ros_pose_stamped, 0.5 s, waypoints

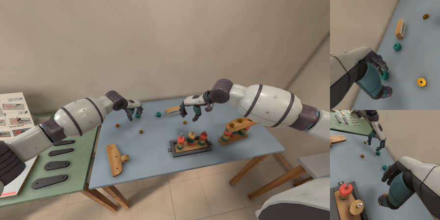R 596 -298 974, -1 0 -100, 83 55 0, 45, tips 21 25 153, 34 91 154, 9 91 155. L 792 12 869, 12 12 -99, -66 76 1, 51, tips 21 -22 153, 34 -94 155, 9 -94 155. Camera 137 -22 1528, 69 -19 -70, -27 -96 0
right_pose: {position: {x: 0.5963, y: -0.2981, z: 0.9738}, orientation: {x: -0.473, y: -0.881, z: -0.001, w: 0.004}}
right_gripper: {position: 0.0448}
right_thumb: {thumb_x: 0.0208, thumb_y: 0.0255, thumb_z: 0.1528}
right_index: {index_x: 0.0340, index_y: 0.0906, index_z: 0.1545}
right_middle: {middle_x: 0.0090, middle_y: 0.0908, middle_z: 0.1546}
left_pose: {position: {x: 0.7917, y: 0.0122, z: 0.8687}, orientation: {x: -0.348, y: 0.934, z: 0.036, w: 0.076}}
left_gripper: {position: 0.0511}
left_thumb: {thumb_x: 0.0209, thumb_y: -0.0223, thumb_z: 0.1534}
left_index: {index_x: 0.0339, index_y: -0.0938, index_z: 0.1550}
left_middle: {middle_x: 0.0092, middle_y: -0.0938, middle_z: 0.1550}

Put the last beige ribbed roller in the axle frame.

right_pose: {position: {x: 0.7696, y: -0.3272, z: 0.9262}, orientation: {x: -0.365, y: -0.931, z: 0.001, w: 0.002}}
right_gripper: {position: 0.0499}
right_thumb: {thumb_x: 0.0209, thumb_y: 0.0225, thumb_z: 0.1528}
right_index: {index_x: 0.0340, index_y: 0.0928, index_z: 0.1545}
right_middle: {middle_x: 0.0089, middle_y: 0.0930, middle_z: 0.1545}
left_pose: {position: {x: 0.6203, y: 0.0629, z: 0.8620}, orientation: {x: -0.149, y: 0.949, z: 0.078, w: 0.268}}
left_thumb: {thumb_x: 0.0210, thumb_y: -0.0224, thumb_z: 0.1534}
left_index: {index_x: 0.0339, index_y: -0.0940, index_z: 0.1550}
